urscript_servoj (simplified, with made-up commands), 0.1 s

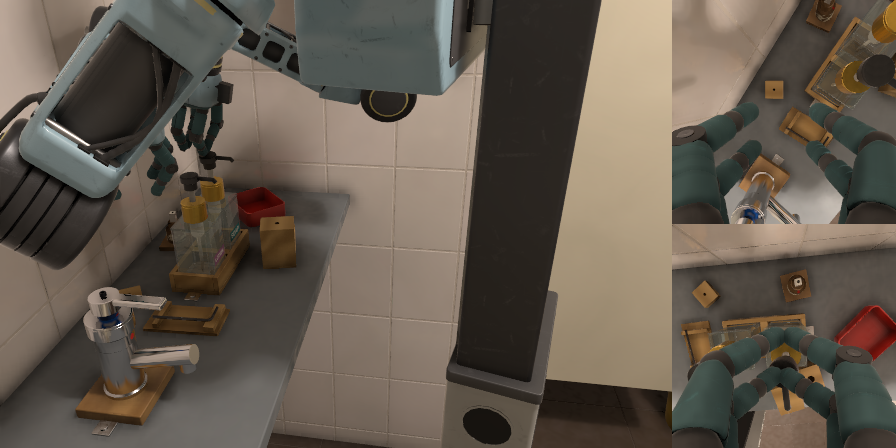R joints 12 11 -23 113 12 -106 109, 446 -134 1039, 23 4 -97, 15 -99 0, 0, tips 19 -6 130, 19 7 130, -19 3 126, -19 -9 128. L joints 35 28 -59 115 34 -90 111, 424 43 1049, 30 -16 -94, -68 -73 -9, 39, tips 19 28 131, 19 -28 131, -19 -28 131, -19 28 131. Torso joints 902. Base. Camera -150 623 1376, 36 -81 -47, -92 -39 -2
right: servoj([0.2028, 0.1853, -0.4080, 1.9746, 0.2049, -1.8513, 1.9005])
right: rq_move(255)
right: set_thumb([0.019, -0.006, 0.130])
right: set_index([0.019, 0.007, 0.130])
right: set_middle([-0.019, 0.003, 0.126])
right: set_ring([-0.019, -0.009, 0.128])
left: servoj([0.6112, 0.4904, -1.0353, 2.0138, 0.5874, -1.5775, 1.9448])
left: rq_move(165)
left: set_thumb([0.019, 0.028, 0.131])
left: set_index([0.019, -0.028, 0.131])
left: set_middle([-0.019, -0.028, 0.131])
left: set_ring([-0.019, 0.028, 0.131])
set_torso([0.902])
set_base([0.000, 0.000, 0.0000])

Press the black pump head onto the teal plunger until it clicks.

right: servoj([0.1927, 0.1902, -0.4106, 2.0010, 0.1940, -1.8551, 1.9048])
right: rq_move(254)
right: set_thumb([0.019, -0.004, 0.129])
right: set_index([0.019, 0.004, 0.129])
right: set_middle([-0.019, 0.004, 0.128])
right: set_ring([-0.019, -0.008, 0.129])
left: servoj([0.6144, 0.4879, -1.0340, 2.0124, 0.5899, -1.5811, 1.9443])
left: rq_move(164)
set_torso([0.901])
